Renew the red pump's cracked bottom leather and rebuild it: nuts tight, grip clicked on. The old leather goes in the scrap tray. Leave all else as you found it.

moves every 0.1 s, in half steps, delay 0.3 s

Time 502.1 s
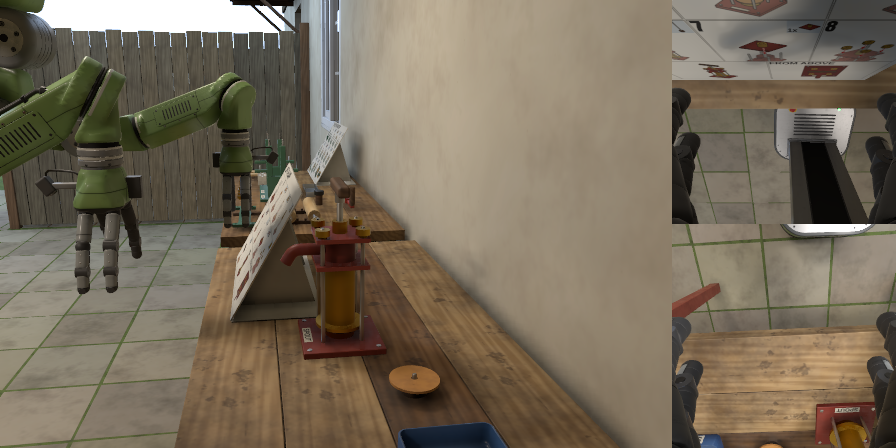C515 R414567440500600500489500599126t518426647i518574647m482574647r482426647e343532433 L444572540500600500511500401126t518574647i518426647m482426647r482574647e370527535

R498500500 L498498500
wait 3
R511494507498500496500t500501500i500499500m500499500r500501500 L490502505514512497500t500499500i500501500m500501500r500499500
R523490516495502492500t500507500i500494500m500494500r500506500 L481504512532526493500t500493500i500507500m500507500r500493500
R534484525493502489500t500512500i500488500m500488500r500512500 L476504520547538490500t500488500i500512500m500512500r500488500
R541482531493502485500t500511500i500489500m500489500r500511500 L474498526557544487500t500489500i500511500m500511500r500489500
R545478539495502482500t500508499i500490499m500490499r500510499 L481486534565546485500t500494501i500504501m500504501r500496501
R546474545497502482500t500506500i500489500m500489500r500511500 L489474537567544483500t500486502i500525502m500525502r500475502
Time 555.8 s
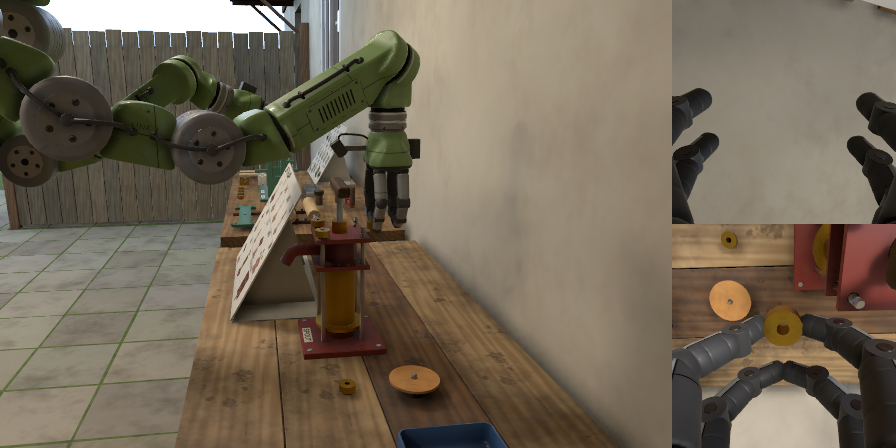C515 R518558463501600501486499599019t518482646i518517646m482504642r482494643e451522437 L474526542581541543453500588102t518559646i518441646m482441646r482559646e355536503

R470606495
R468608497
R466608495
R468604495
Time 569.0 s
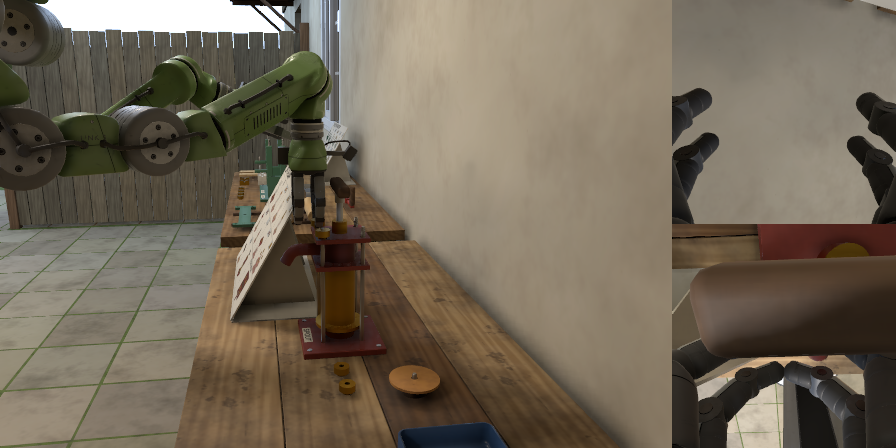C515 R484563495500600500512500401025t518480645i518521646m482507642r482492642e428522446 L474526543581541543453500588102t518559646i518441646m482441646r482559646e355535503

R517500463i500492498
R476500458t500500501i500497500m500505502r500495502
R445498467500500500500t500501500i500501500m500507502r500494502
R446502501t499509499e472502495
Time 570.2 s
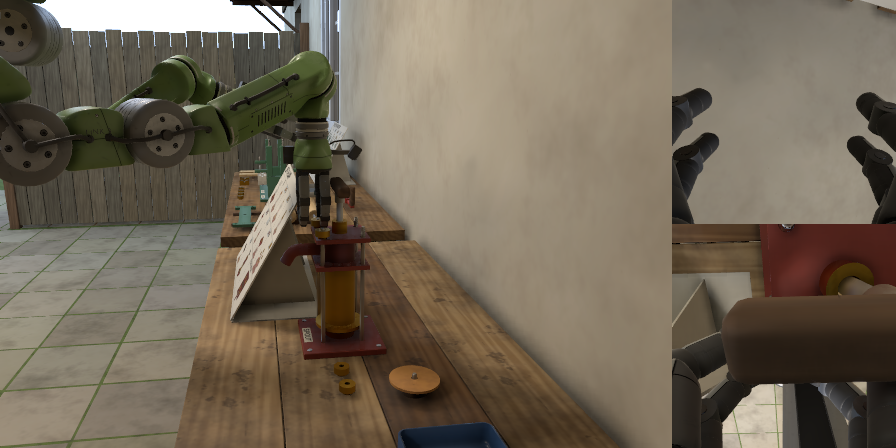C515 R488563494499600500514500401024t518481646i518521646m482517645r482483645e430520445 L474527543581541543453500588102t518559646i518441646m482441646r482559646e355535503

R477500534t499513497
R524498540t500506498
R556502521t501500500i500501500m500501500r500499500
R549500488
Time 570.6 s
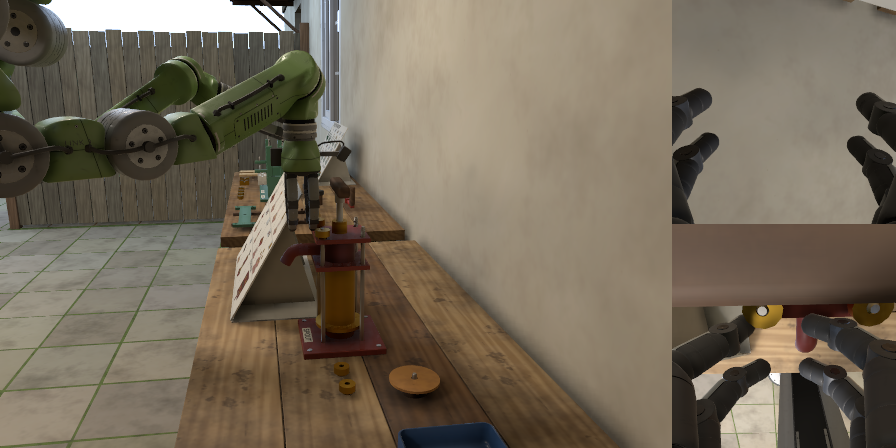C515 R481563491501600500514500401028t518476647i518520646m482519646r482481646e424522442 L474526543581541543453500588102t518559646i518441646m482441646r482559646e355535503

R515500463t500498501i500495499r500499500
R470498455i500498500
R441496466
R445500505r500499500
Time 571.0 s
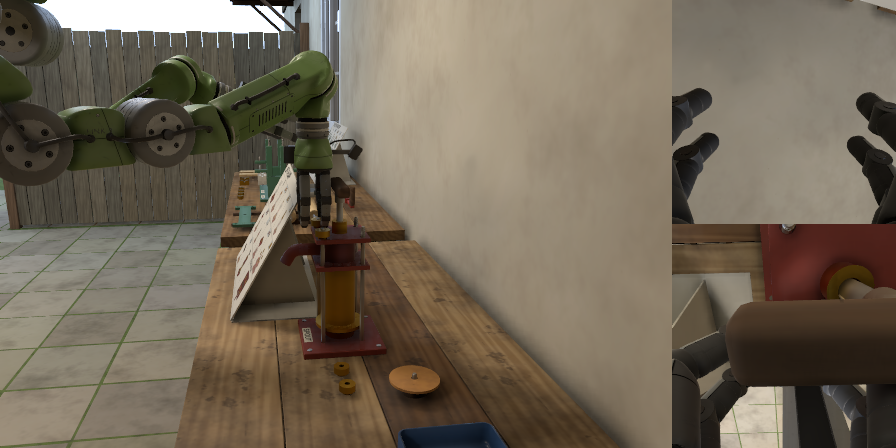C515 R488563495500600500514500401026t519480646i518523647m482520646r482480646e431519447 L474526543581541543453500588102t518559646i518441646m482441646r482559646e355535503

R477498534t499512497
R524498540
R556502521t500501500m500501501
R547502486
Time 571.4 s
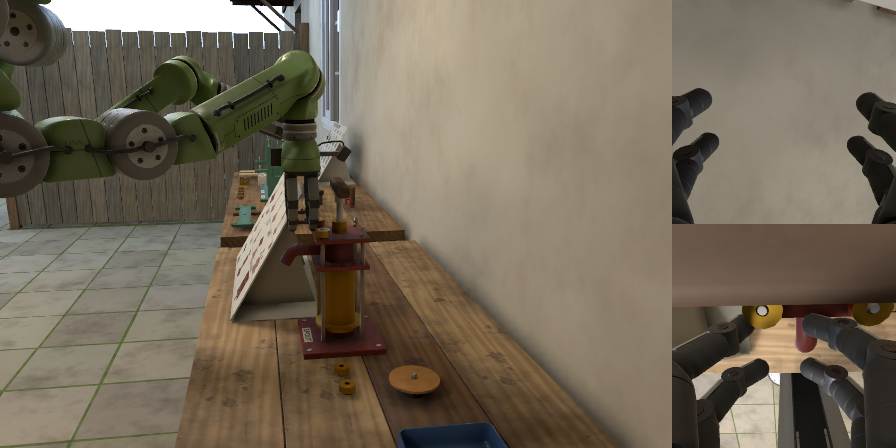C515 R480563493501600500514500401027t518478647i518521647m482520646r482480646e425522444 L473526542581540543453500588102t518559646i518441646m482441646r482559646e355535503

R516498461t500498500
R470498455t500499500
R441494468
R445498505
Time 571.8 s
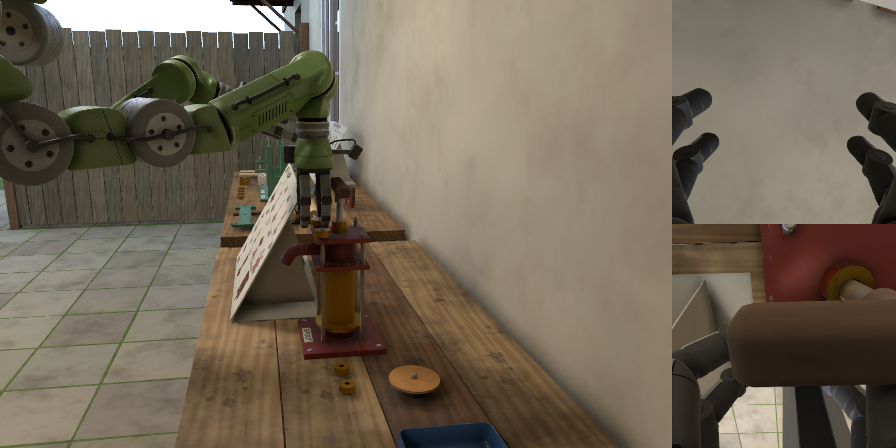C515 R488563495500600499514500401027t518480647i518523647m482521647r482479646e431519447 L474526543581541543453500588102t518559646i518441646m482441646r482559646e355535503

R477500536t499512498
R524500540
R556502521t500501500
R549500486t500499500
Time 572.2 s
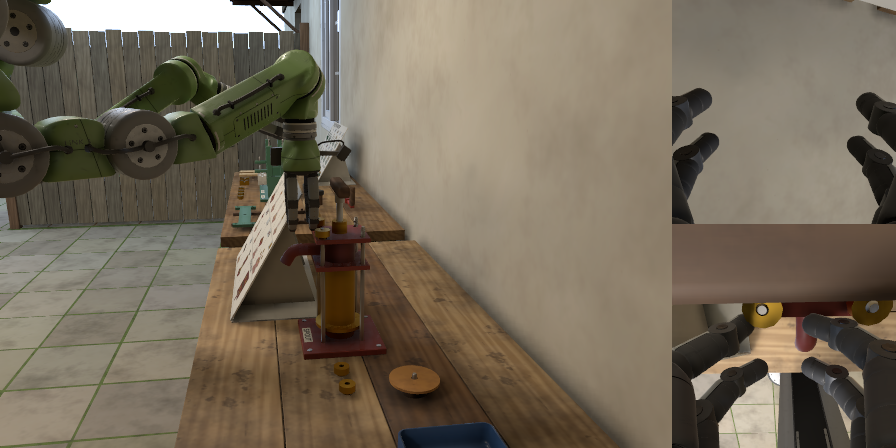C515 R481563491501600500514500401030t518475647i518521647m482521647r482479646e424522442 L473526543581541543453500588102t518559646i518441646m482441646r482559646e355535503

R516498461i500495499
R470498455
R441496462
R446500475
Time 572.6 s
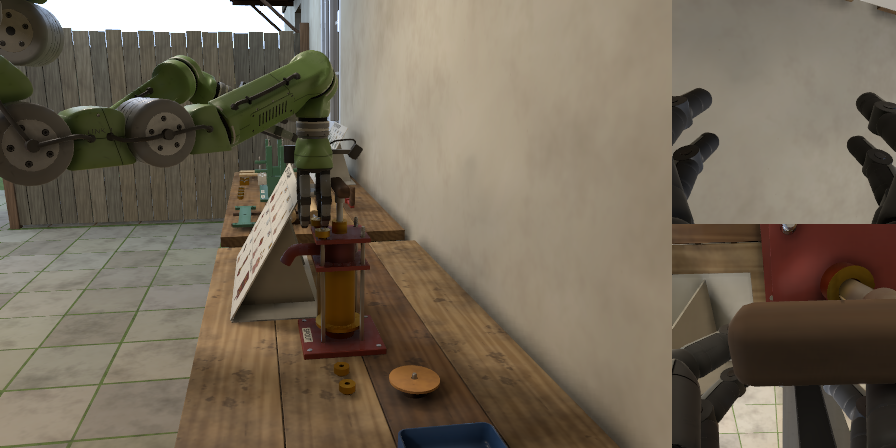C515 R489563494499600500514500401025t518480647i518521647m482521647r482479646e430519445 L474527543580541543453500588102t518559646i518441646m482441646r482559646e355535503

Rt499513498
Rt500510498
R504502498t500503499
Rt500499500
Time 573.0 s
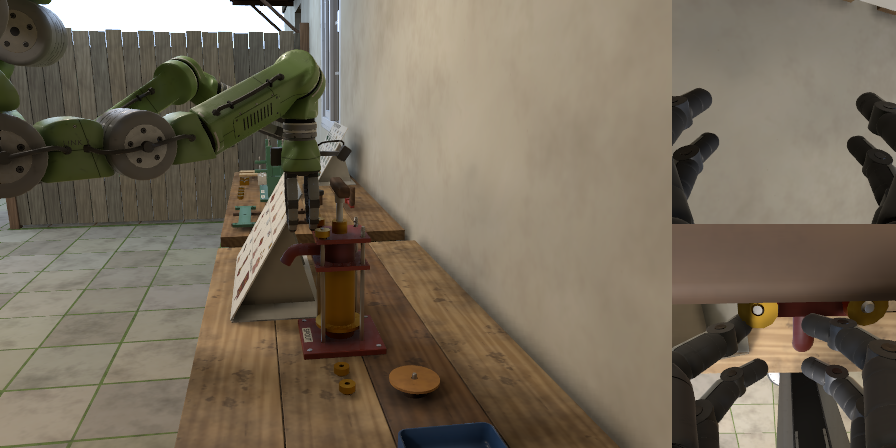C515 R481563489501600500514500401032t518473648i518521647m482521647r482479646e424522441 L473526543581541543453500588102t518559646i518441646m482441646r482559646e355535503

hold
R496498502t500497501
Rt501496501
R498500500t501496501
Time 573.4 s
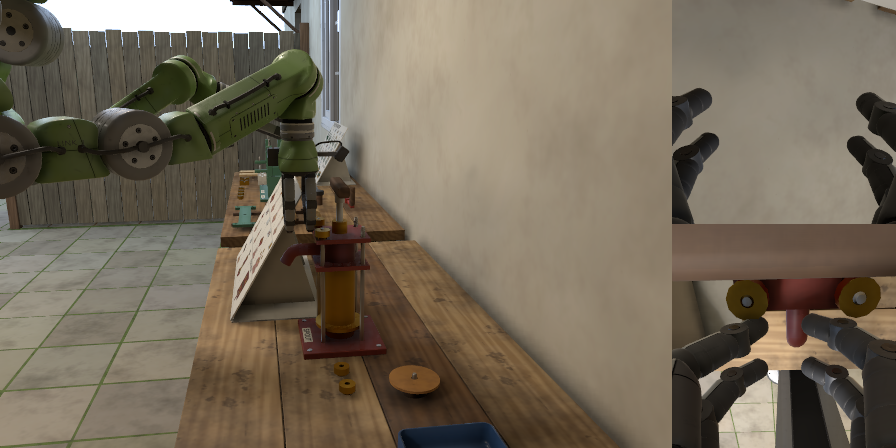C515 R481563488500600500514500401023t518482646i518521647m482521647r482479646e424522441 L474526542581541543453500588102t518559646i518441646m482441646r482559646e355535503

hold
hold
hold
R497498528
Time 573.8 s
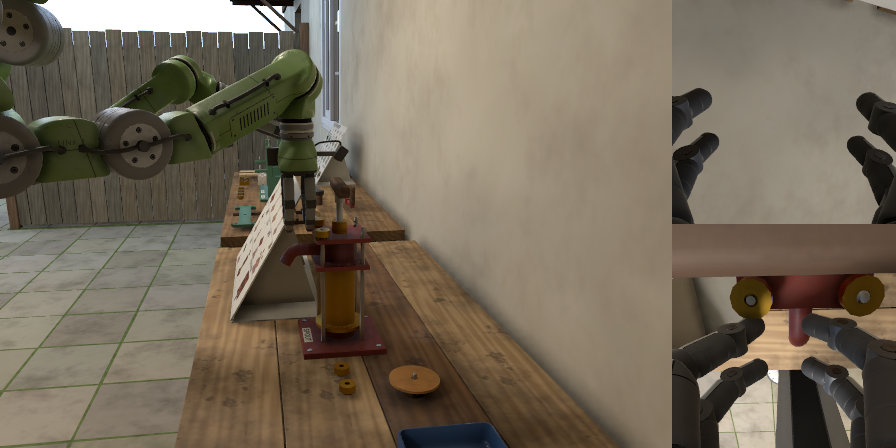C515 R480563489500600500514500401026t519479647i518521647m482521647r482479646e424522441 L473526542581541543453500588102t518559646i518441646m482441646r482559646e355535503

R501500552
R528498549t500499500
R550500521t500501500
R543496486
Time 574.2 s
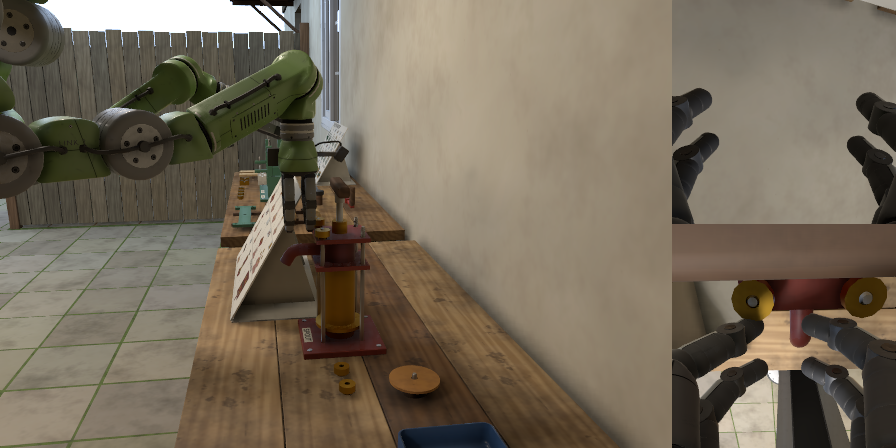C515 R481563492500600500514500401026t519478647i518521647m482521647r482479646e426521445 L474526542581541543453500588102t518559646i518441646m482441646r482559646e355535503

R514498461i500493498
R472500455i500497499
R445498469
R447500505t498507498i500501500
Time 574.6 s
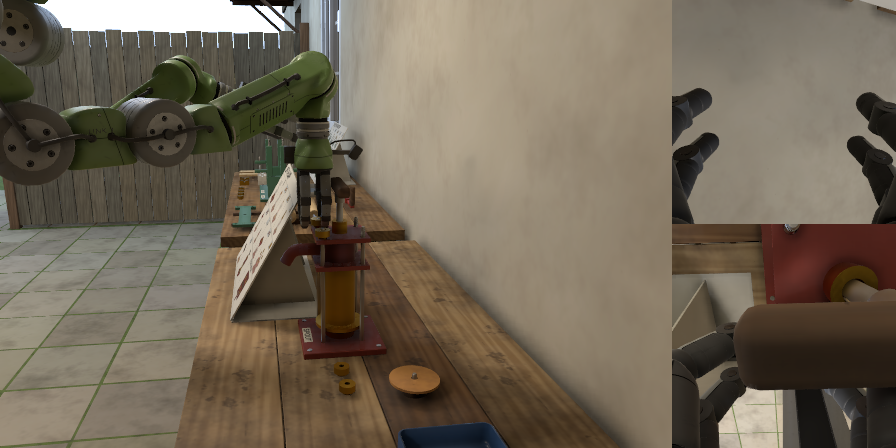C515 R488563496500600499514499401029t519478647i518523647m482521647r482479646e431519447 L474526543581541543453500588102t518559646i518441646m482441646r482559646e355535503

R477500536t498512497
R522498542t499506498
R556500521t500501500
R549500486t501498501i500498500
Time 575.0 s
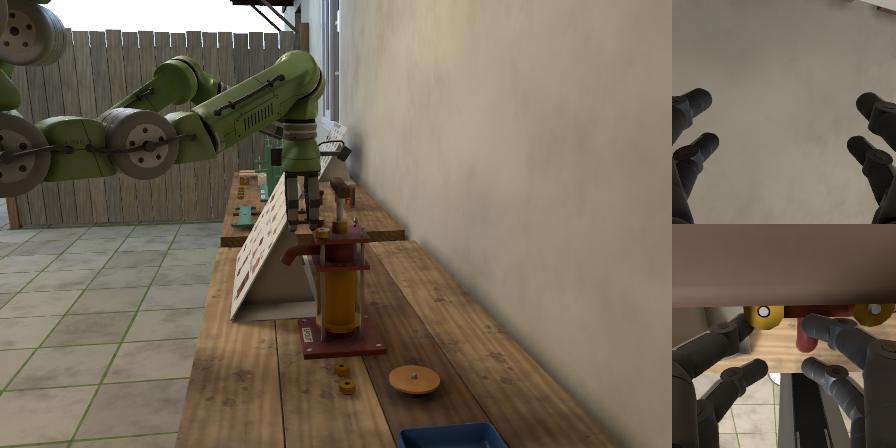C515 R481563492501600500514500401029t519475648i518521646m482521647r482479646e424522443 L474526543581541543453500588102t518559646i518441646m482441646r482559646e355535503

R518500461i500493499
R470500455
R443494469
R447498505t499506498
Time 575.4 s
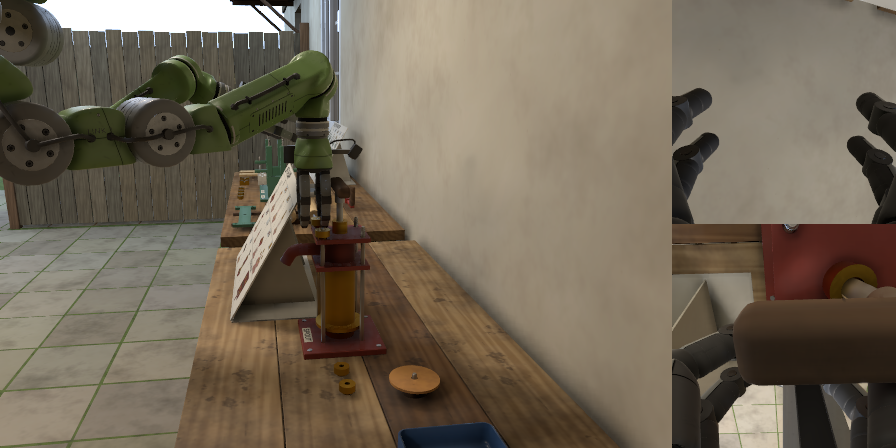C515 R488563495499600500514500401027t518480647i518523647m482521647r482479646e430520446 L474527543581541543453500588102t518559646i518441646m482441646r482559646e355535503

R477500536t498511497i500501500
R522500540
R556502521t500501500
R549500488i500498500
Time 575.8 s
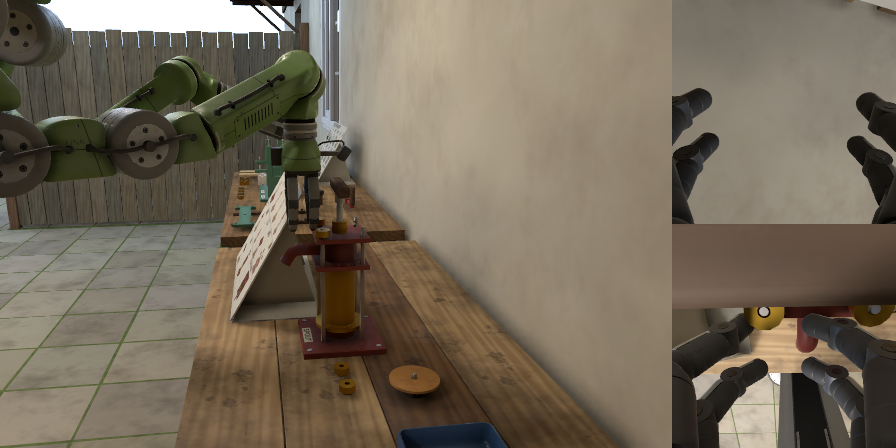C515 R480563493501600500514500401027t519477647i518520647m482521647r482479646e425522445 L473526542581540543453500588102t518559646i518441646m482441646r482559646e355535503

R517498463t500499501i500493499
R470498453i500497499
R443494467
R445500505
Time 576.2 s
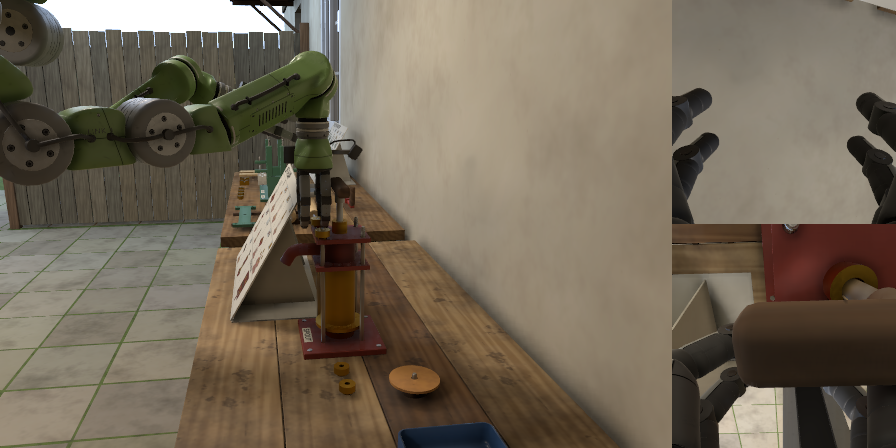C515 R488563496500600500514500401028t518480646i518524647m482521647r482479646e431519447 L474526543581541543453500588102t518559646i518441646m482441646r482559646e355535503

R477500536t499511497
R524500540
R556502521t500501500
R549500488
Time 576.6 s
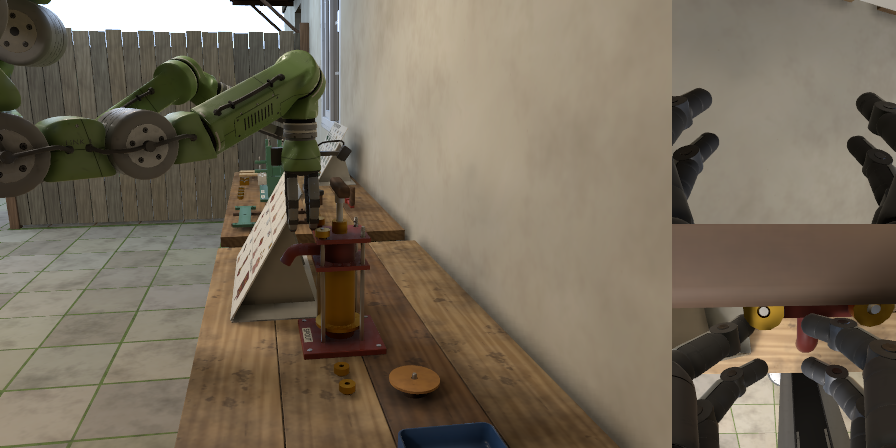C515 R481563492501600500514500401029t518476648i518520646m482521647r482479646e424522443 L473526543581541543453500588102t518559646i518441646m482441646r482559646e355535503

R517502463t500499500
R472498455i500497500
R443494467
R445498505
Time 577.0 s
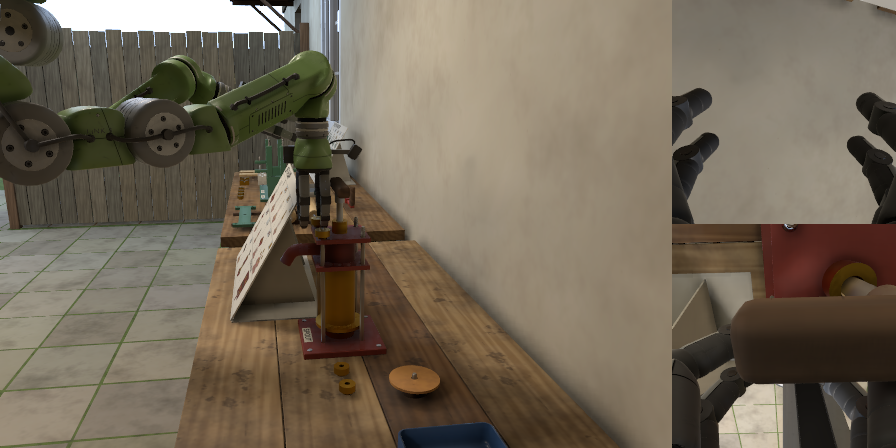C515 R488563495499600500514500401026t518480647i518522646m482521647r482479646e430520446 L474527543581541543453500588102t518559646i518441646m482441646r482559646e355535503

R477498536t500511498i500501500
R524498540i500501500
R556502521t500501500
R549502488i500498500
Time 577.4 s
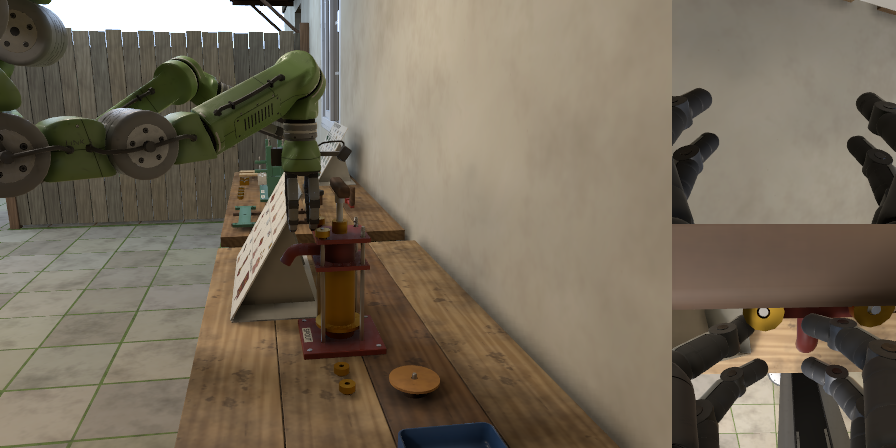C515 R481563492501600500514500401029t518476647i518520647m482521647r482479646e424522443 L474526543581541543453500588102t518559646i518441646m482441646r482559646e355535503

R517502463t500499501i500494499
R472498455t500499500
R443494467
R445498505
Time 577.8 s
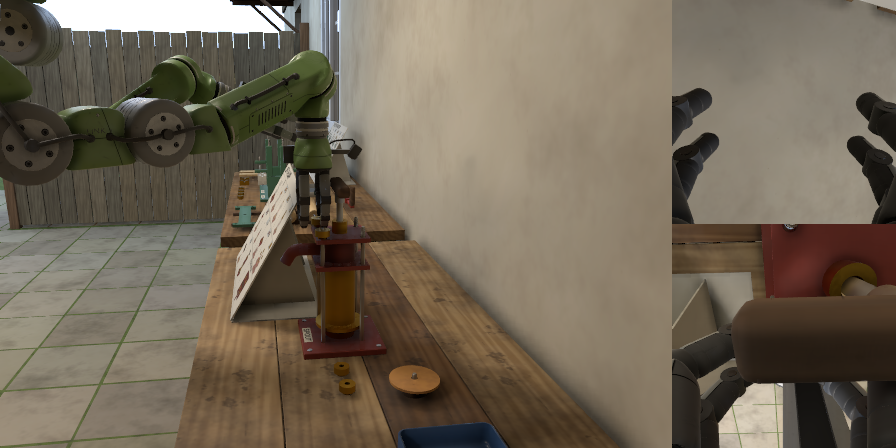C515 R488563496500600499514500401027t518480646i518524647m482521647r482479646e431519447 L474526542581541543453500588102t518559646i518441646m482441646r482559646e355535503

R479498536t499511498
R524500542t500504499
R556502521t500501500
R549502486i500499500
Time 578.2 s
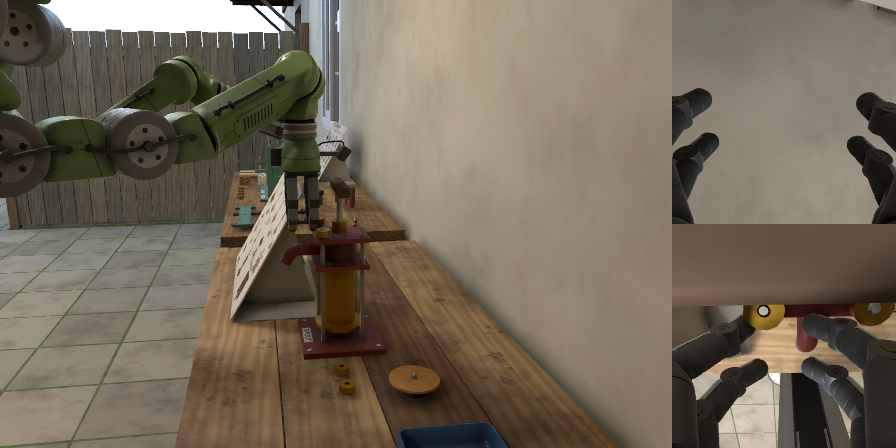C515 R480563493501600500514500401027t518478647i518521647m482521647r482479646e425522445 L473526542581540543453500588102t518559646i518441646m482441646r482559646e355535503

R516502461t500499501i500494499
R470498455t500499500
R441494462
R448498475
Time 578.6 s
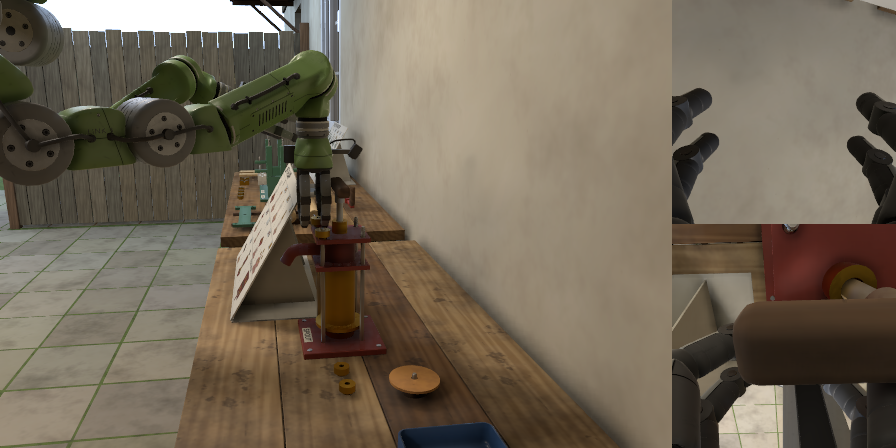C515 R488563496500600499514500401027t518480646i518523647m482521647r482479646e431519447 L474526543581541543453500588102t518559646i518441646m482441646r482559646e355535503

Rt500511498
hold
Rt500501500
Rt500499500
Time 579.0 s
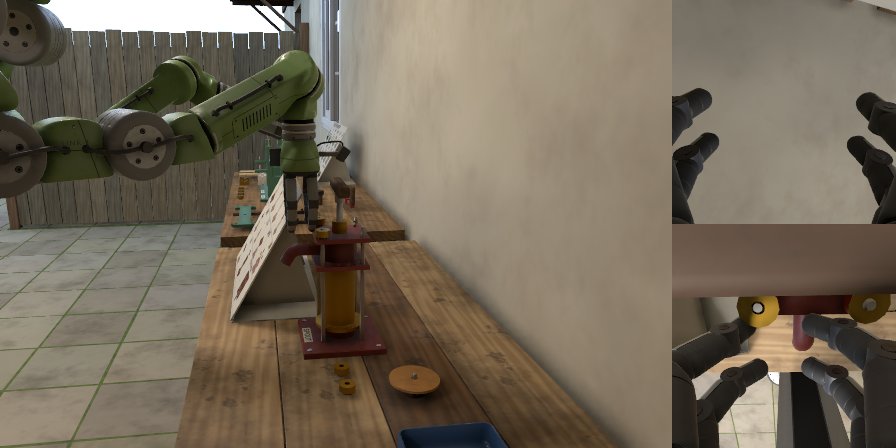C515 R481563489501600500514500401029t518476647i518521647m482521647r482479646e424522441 L473526543581541543453500588102t518559646i518441646m482441646r482559646e355535503

Rt500498500
R495498514
R494498542
R513500551t501498501
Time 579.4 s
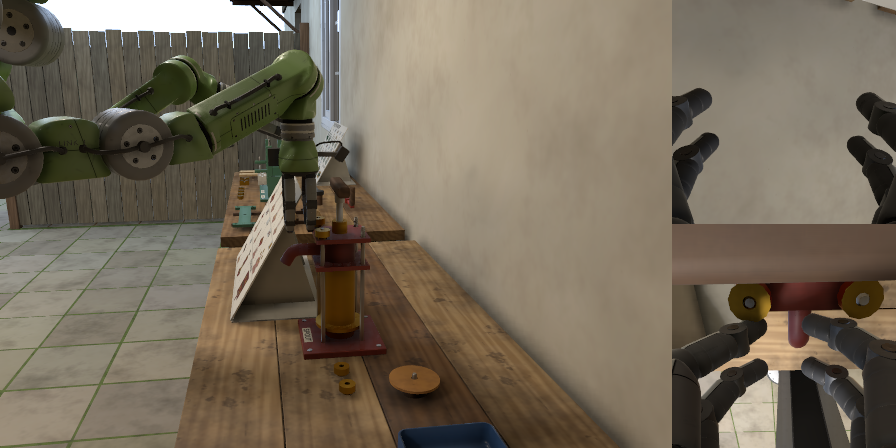C515 R481563489500600500514500401024t518481646i518521647m482521647r482479646e424522441 L474526543581541543453500588102t518559646i518441646m482441646r482559646e355535503

R543500536
R550498501t500501500
R533496471t500501500
R494500455i500494499
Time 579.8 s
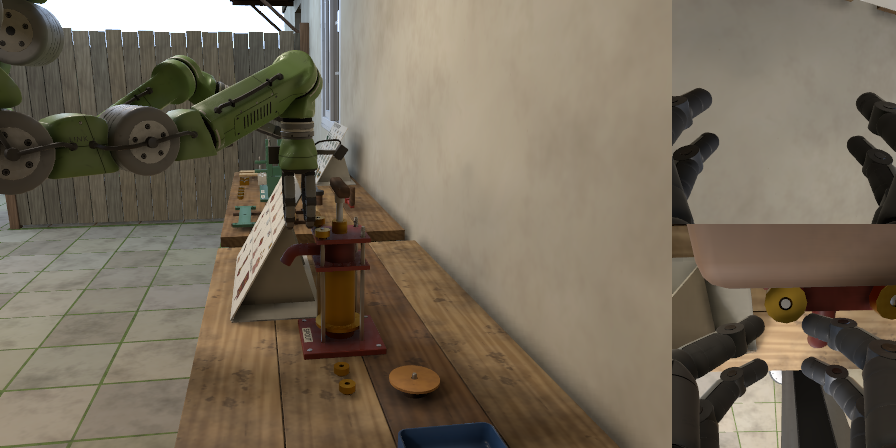C515 R481563496500600500514500401026t519479647i518521647m482521647r482479646e427521446 L473526542581541543453500588102t518559646i518441646m482441646r482559646e355535503

R454498458i500498500
R443498487500504500500
R453502528500514502500t498511498i500501500
R490496539500522500500t498511497
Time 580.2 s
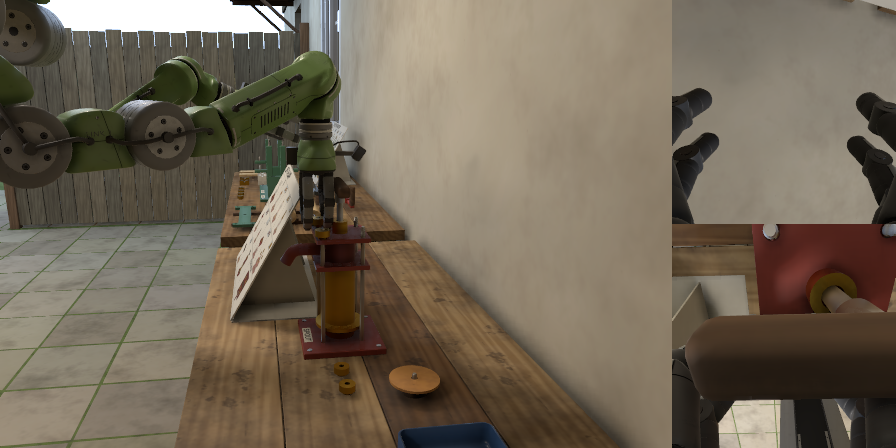C515 R488563493500600500514500401027t519477647i518521647m482521647r482479646e430520445 L474527543581541543453500588102t518559646i518441646m482441646r482559646e355535503

R524498522500524502500t499503499
R534502501500518502500t499500500
R523502494500510500500
Rt500499500
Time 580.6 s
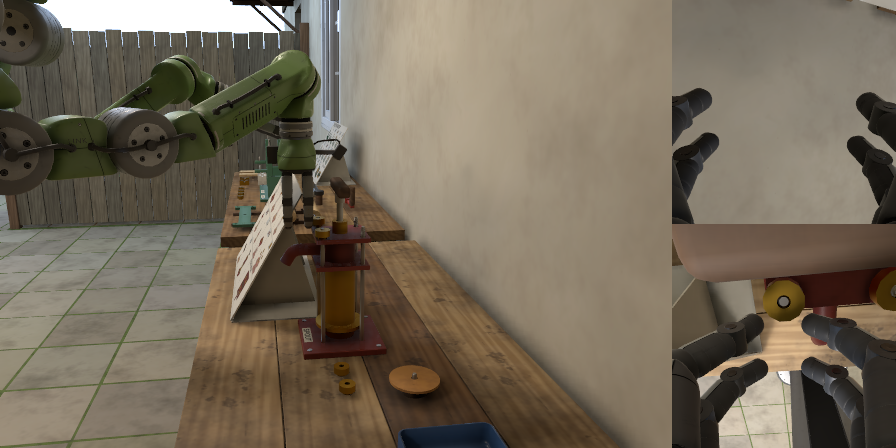C515 R480562495501600500505500400025t519480647i518521647m482521647r482479646e426522445 L473526542581540543453500588102t518559646i518441646m482441646r482559646e355535503

hold
hold
hold
hold
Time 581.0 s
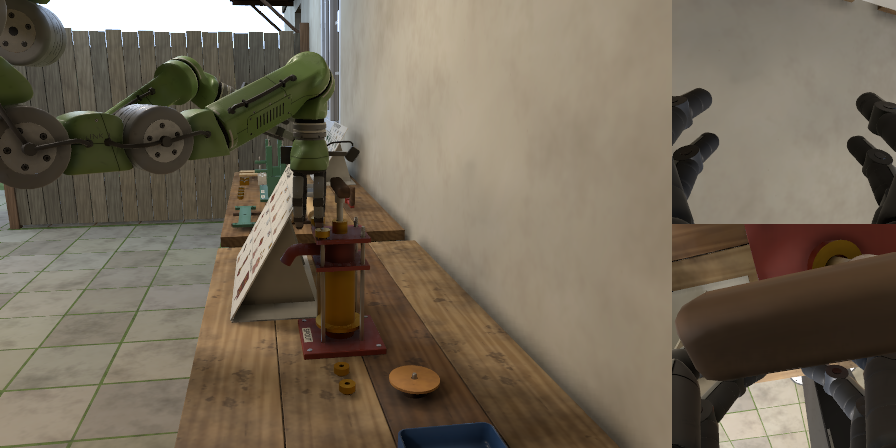C515 R486563496500600500496500400026t518480647i518522647m482521647r482479646e429521447 L474527543581541543453500588102t518559646i518441646m482441646r482559646e355535503

R498498496
hold
hold
hold
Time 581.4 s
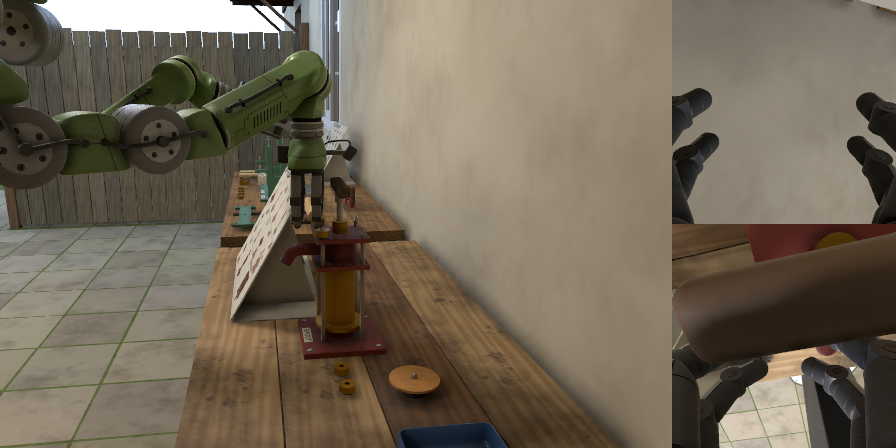C515 R485563496500600500496500400026t518479646i518522647m482521647r482479646e429521447 L473526542581541543453500588102t518559646i518441646m482441646r482559646e355535503

hold
Rt500505500i500495500m500494500r500504501
hold
Rt500499500i500498500m500494500r500505500
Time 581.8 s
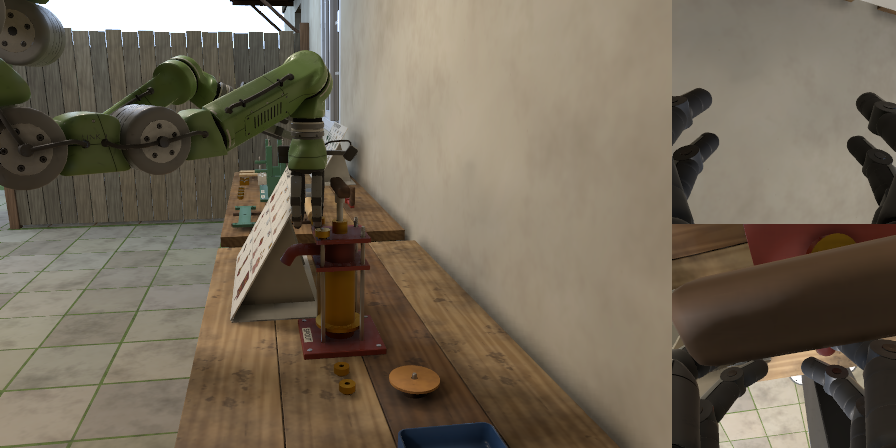C515 R485563495500600500496500400026t518479646i518522647m482521647r482479646e429521446 L474526543581541543453500588102t518559646i518441646m482441646r482559646e355535503

Rt500499500i500500499m500495500r500506500
Rt500510496i500486495m500489495r500512495
Rt500519493i500474489m500478489r500522489
Rt500525489i500466483m500472483r500527484
